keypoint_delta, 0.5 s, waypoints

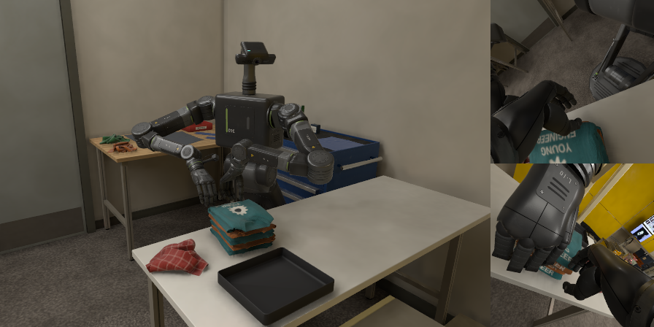R -131 572 1359, 13 96 -23, 47 -27 -84, 30, tips 15 25 124, 21 69 125, 4 69 125, -12 69 122, -28 71 110. L -26 574 1420, 19 96 -19, 69 -27 -67, 29, tips 15 -25 125, 21 -69 125, 4 -69 125, -13 -70 122, -28 -71 109. Base. Camera 1482, 0 29 96, 100 -2 0

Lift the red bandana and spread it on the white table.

R504468494485501526491509517t500499500i500501500m500501500r500502500l500501500 L508468497484511513476502520t500501500i500499500m500499500r500499500l500499500 B500500500
